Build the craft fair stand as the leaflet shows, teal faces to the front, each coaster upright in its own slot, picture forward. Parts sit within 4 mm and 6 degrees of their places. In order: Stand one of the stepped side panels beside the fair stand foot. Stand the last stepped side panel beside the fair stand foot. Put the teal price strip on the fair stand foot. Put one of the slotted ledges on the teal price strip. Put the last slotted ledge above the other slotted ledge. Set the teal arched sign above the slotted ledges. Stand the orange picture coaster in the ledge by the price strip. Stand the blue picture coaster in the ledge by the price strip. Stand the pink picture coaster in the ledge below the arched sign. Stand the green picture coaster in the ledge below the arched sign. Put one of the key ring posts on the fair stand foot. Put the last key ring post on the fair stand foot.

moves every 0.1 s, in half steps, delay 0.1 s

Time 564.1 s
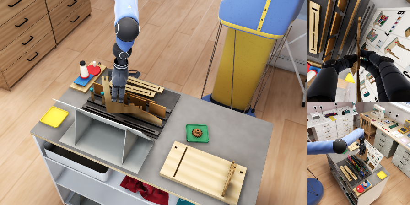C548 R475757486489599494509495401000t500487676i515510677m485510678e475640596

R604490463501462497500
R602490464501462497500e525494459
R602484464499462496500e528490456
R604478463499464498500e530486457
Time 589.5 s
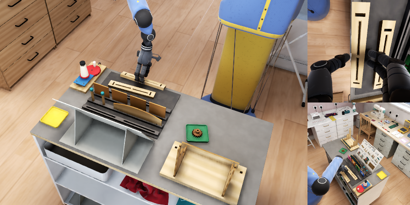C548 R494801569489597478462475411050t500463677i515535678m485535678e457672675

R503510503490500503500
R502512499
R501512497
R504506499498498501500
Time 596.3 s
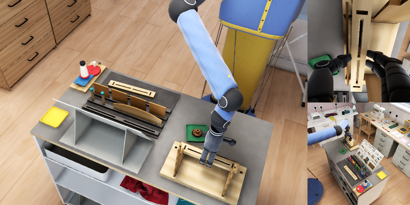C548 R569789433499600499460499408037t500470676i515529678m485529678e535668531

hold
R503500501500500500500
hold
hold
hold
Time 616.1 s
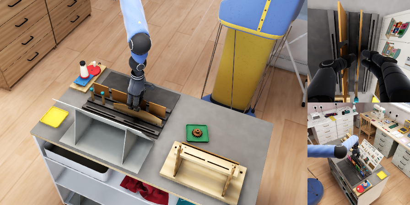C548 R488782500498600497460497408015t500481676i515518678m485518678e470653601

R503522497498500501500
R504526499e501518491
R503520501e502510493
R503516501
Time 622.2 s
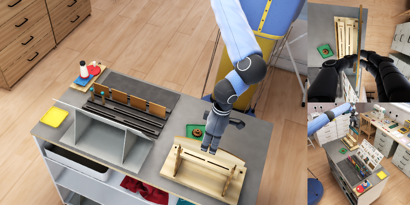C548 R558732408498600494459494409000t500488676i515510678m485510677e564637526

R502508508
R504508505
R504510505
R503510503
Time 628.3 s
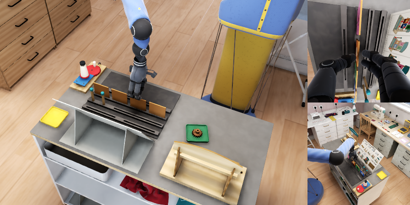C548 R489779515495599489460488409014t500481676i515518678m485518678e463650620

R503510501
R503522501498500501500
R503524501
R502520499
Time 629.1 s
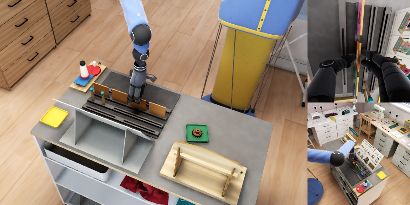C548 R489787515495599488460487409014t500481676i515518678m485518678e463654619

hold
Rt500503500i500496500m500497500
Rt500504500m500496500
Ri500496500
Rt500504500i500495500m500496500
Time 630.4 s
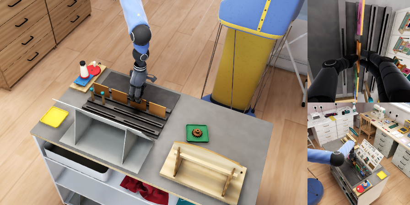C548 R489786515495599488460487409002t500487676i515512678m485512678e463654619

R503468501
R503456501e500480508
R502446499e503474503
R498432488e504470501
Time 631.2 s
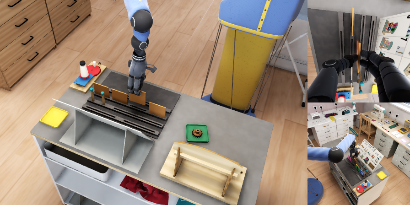C548 R490763506495599488460487409002t500487676i515511678m485512678e466643616

R568472430503500503500
R583480430503500503500e540484408
R588482433501500504500e545484408
R588486434501500504500e547492410
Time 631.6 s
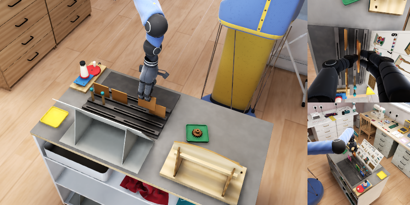C548 R507760490492599490461488409002t500487676i515511678m485512678e475639597

R589490436e550498411
R589490436501500502500e554498412
R590488432501500502500e556502413
R589492430501500502500e561506414
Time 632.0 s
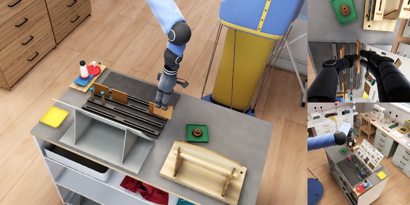C548 R526758476491599492461489409002t500487676i515511678m485512678e487637577

R585494429501500502500e567506414
R582492426e570506417
R580492422e572510421
R577496423501500502500e578514421
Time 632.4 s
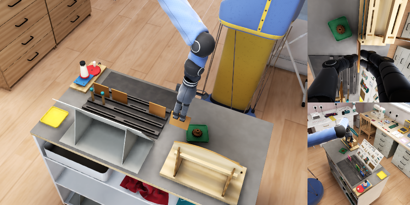C548 R542757461490599492461489409002t500487676i515511678m485512678e503637559

R577502423e584518421
R578506423e585522425
R583506425e590526426
R588508433499498503500e594526431
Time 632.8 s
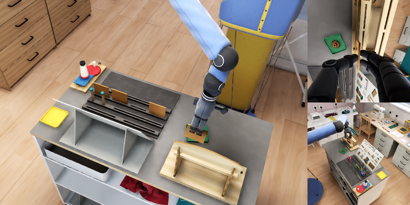C548 R562759442490599494461490409002t500487676i515511678m485512678e522641543

R590512440e593528437
R586516446e589530445
R577520451e583536451
R556524466e564534463
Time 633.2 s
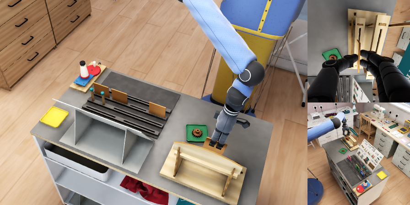C548 R577763431489599494461490408002t500487676i515511678m485512678e541646531

R538524480
R518518490
R510514497
R504508501
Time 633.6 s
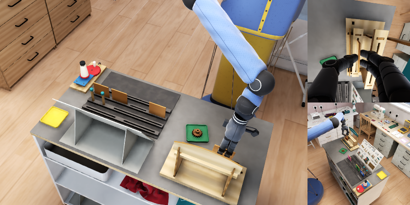C548 R583769428489599494461490408002t500487676i515511678m485512678e547650528

hold
hold
hold
hold
hold
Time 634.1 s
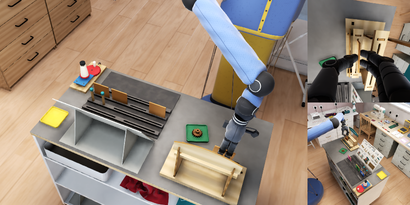C548 R583769428489599493461489408002t500487676i515511678m485512678e547650528

hold
hold
hold
R503498503
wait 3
R500500500502502499500
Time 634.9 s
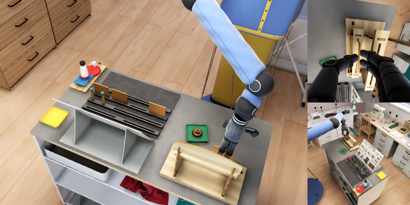C548 R583769428489599493461489408002t500487676i515511678m485512678e546650528

R499504498502506499500
R501506496502508499500
R501504497
R503504501
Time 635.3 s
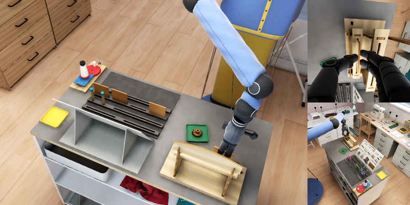C548 R582770428490599495458491410002t500487676i515511678m485512678e548652527

R503504503
R504504501
R506502500
R506502500497500499500
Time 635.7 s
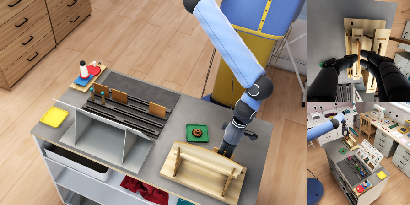C548 R582772427490599495458491410002t500487676i515511678m485512678e548653527

R501500502496500495500
R495500506496500493500
R494500506496500493500
R495502506498500492500
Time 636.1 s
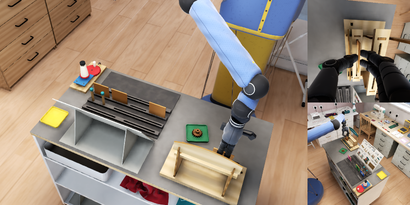C548 R581772428494599492457490410002t500487676i515511678m485512678e542654529

R499504504
R501506502
R503506501
R503504501
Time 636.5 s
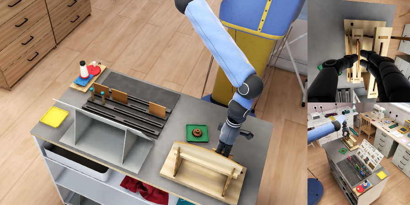C548 R581774428496600492457491410002t500487676i515511678m485512678e540656530

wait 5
Rt500502500i500499500m500499500
Rt500501500m500499500
Rt500499500i500501500m500501500
Rt500497500i500503500m500503500
Rt500496500i500504500m500504500
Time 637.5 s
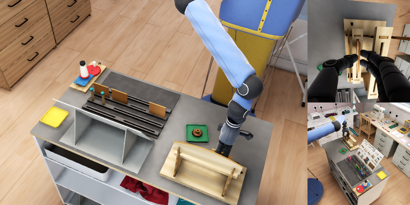C548 R581774428496600492457491410005t500486677i515512678m485513678e540656530

Rt500495500i500505500m500505500
Ri500504500m500503500
hold
hold
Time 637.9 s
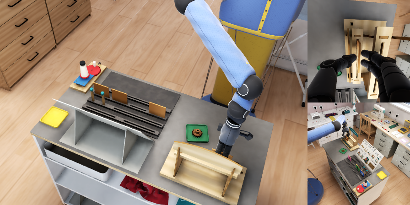C548 R581774428496600492457491410013t500482677i515517678m485517678e540656530

Rt500499500
R499490503
R494474506e497488503
R479458513e480474515
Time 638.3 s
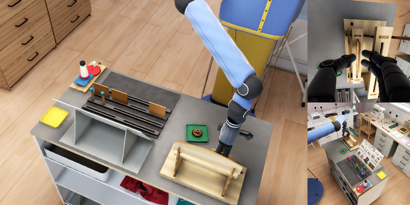C548 R580772429496600492457491410015t500481677i515518678m485517678e539654531

R455448525e462468525
R434452537500500500500e441470538
R421464550500498500500e428476546
R416480558500498500500e420488552
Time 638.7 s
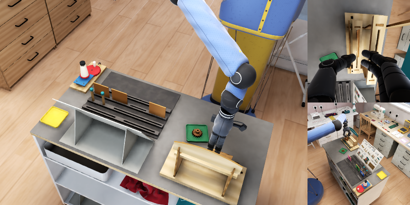C548 R566763436496599491458490410015t500480677i515518678m485517678e526646539

R417490562e421490556
R417496564500500500500e424494558
R420500565500498500500e426500559
R418500566e429500562
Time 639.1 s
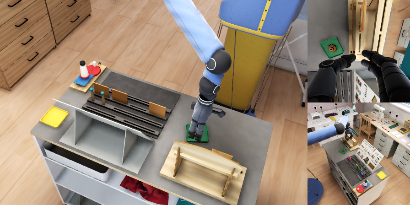C548 R547762450496599490459489410015t500480677i515518678m485517678e507643553

R420502565e434502563
R420504565501500502500e436506564
R419506568e441504565
R420506567500498500500e442504569
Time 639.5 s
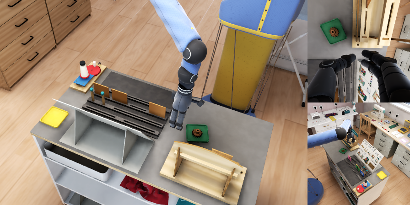C548 R531763462495599489459488410015t500480677i515518678m485517678e492643569

R420504567e443504572
R419502569e449504571
R419502569501500502500
R420502567
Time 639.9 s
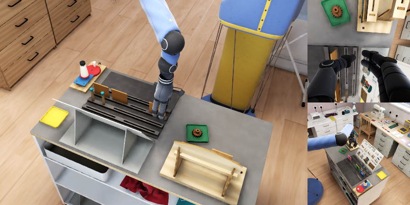C548 R512765477495599489460488409015t500480677i515518678m485517678e480643586

R423502568500500500500e456508575
R424502570e459506578
R422506571e463512575
R421508569e467512573
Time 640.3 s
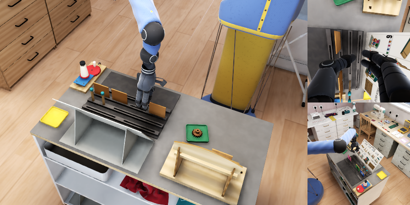C548 R492767494495599488460487409015t500480677i515518678m485517678e470644603

R423508568e469512575
R423510568500498500500e471518574
R423510568e475516573
R421510569e478516570
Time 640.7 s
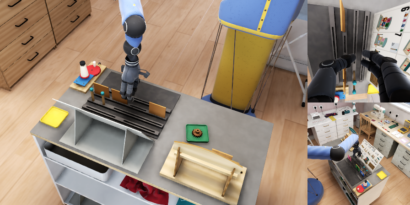C548 R476769506496599488461487409015t500480677i515518678m485517678e464646621

R423512568e480518569
R421514569499500503500e483518566
R423516568
R425516568e485538566
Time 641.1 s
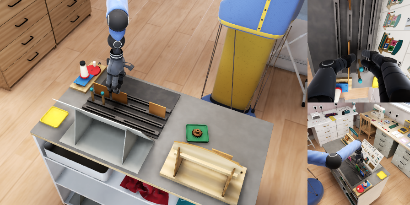C548 R458772521495599487461487409015t500480677i515518678m485517678e460650637

R429516562e487544559
R439518553e492534540
R458516539e496518526
R472512525
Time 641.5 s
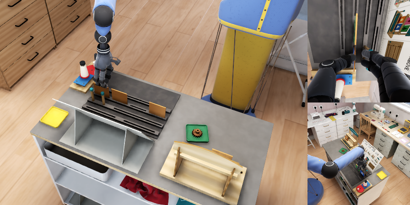C548 R443777533496599487461487409015t500480677i515518678m485517678e458656648

R486510517
R494506508
R499502504
hold
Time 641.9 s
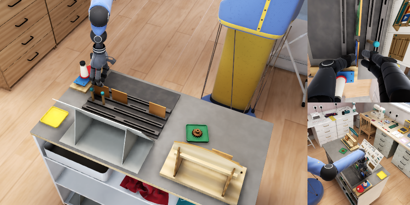C548 R439779536495599487461486409015t500480677i515518678m485517678e457657649

hold
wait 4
R504496499
hold
hold
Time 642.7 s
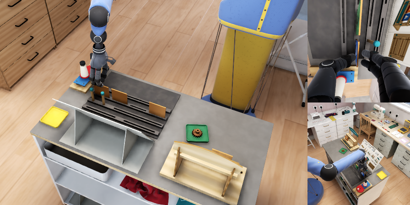C548 R439780536495599487461486409015t500480677i515518678m485517678e457657649

hold
R503506501
R503518503502502499500
R503522503
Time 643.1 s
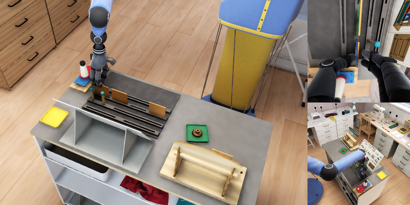C548 R439782537495599488460487409015t500480677i515518678m485517678e457658648

R503520501
R504514501
R504508501
R503502501
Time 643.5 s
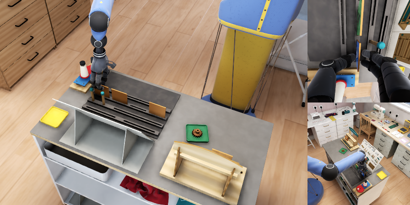C548 R439786536495599489460488409015t500480677i515518678m485517678e457660647

R503498501
hold
Rt500505500i500494500m500495500
hold
Rt500505500
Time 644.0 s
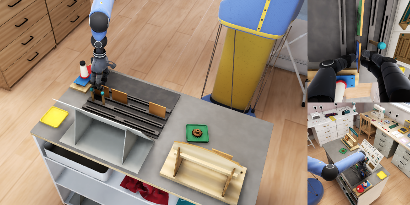C548 R439786536495599488460487409007t500484677i515513678m485514678e457660647

Rt500505500i500494500m500495500
Rt500505500i500494500m500495500
Rt500501500i500499500m500495500
Rt500502499i500497499m500499500
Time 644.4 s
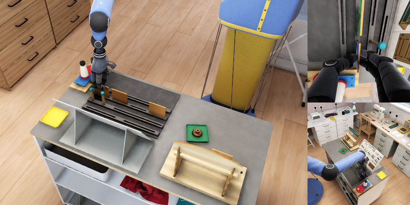C548 R439786536495599488460487409002t500486677i515511679m485511679e457660647

Rt500504498i500496498m500498499
R503490501
R503476501t500506498i500495498m500497498
R504462499e501486497
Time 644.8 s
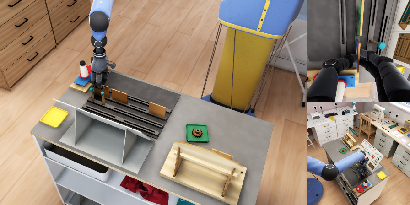C548 R439784537495599488460487409002t500487677i515510679m485511678e457659648

R504452501e502480499
R504438501e502480506
R504420499e502476508
R505414494e504472499
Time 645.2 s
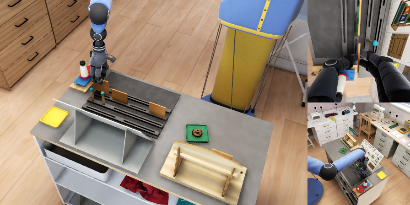C548 R439771536495599488460487409001t500487677i515510679m485511678e458654651

R507420489
R520436477
R538452461
R557466447502500499500
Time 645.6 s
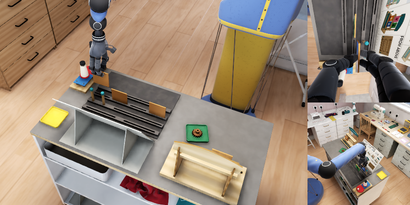C548 R445757530495599488460487409001t500487677i515510679m485511678e459649647

R571474438501500497500e509482436
R581476432e512480431
R584476434499500498500e512486433
R584478434499500496500e514490433
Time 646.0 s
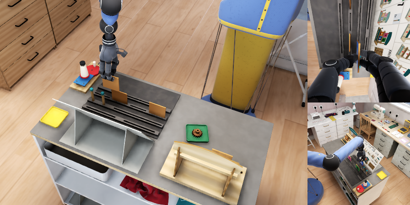C548 R460753517496599488460488409001t500487677i515510679m485511678e461644633

R582482434e516494430
R583482430499500496500e519492427
R583484430e522492424
R583486432499500498500e525492425
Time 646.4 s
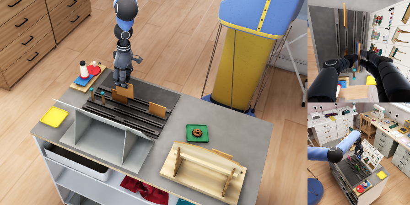C548 R478750502499599488460489409001t500487677i515510679m485511678e466641617

R585486431499500498500
R586488433
R584492434499500498500e531502425
R584496434499500496500e533500427
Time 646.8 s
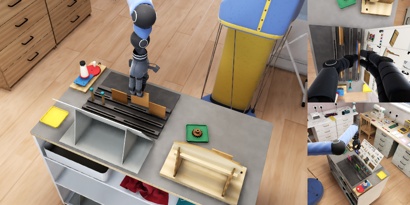C548 R498748485500599488459490409001t500487677i515510679m485511678e473640601

R586500433e537504423
R586506435e539512423
R585512438e541516424
R585516436499500498500e544518425
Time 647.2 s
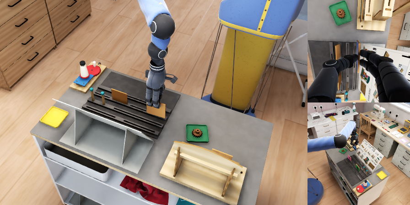C548 R515750472501599489459490409001t500487677i515510679m485511678e482640583

R585518436e547518424
R585522438e550522426
R585524438e551524429
R583528438497500499500e554528431
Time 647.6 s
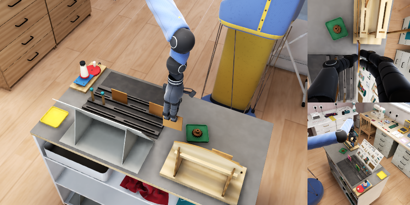C548 R535757456503599489459491409001t500487677i515510679m485511678e494644567

R583528436e559530429
R578528440e561530433
R573530446e560532437
R560528456e550530451
